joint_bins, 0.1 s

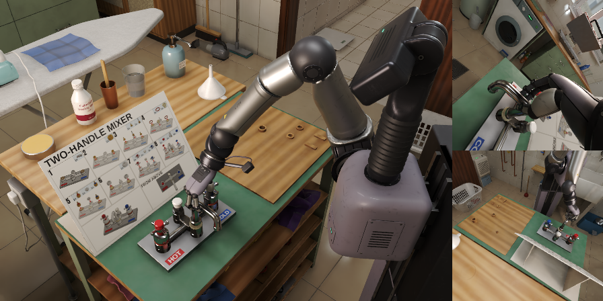R joints 158 -7 -4 126 -96 34 59, 433 -86 160, -1 0 -100, 67 74 -1, 12, tips 11 26 104, 21 50 105, 4 51 105, -8 36 47. Torso joints 750. Base. Camera 302 625 1000, 7 -74 -67, -100 -9 -1

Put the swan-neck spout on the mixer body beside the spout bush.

128 128 128 128 128 128 128 0 128 128 128 128 128 128 128 128 128 128 128 128 128 128 128 128
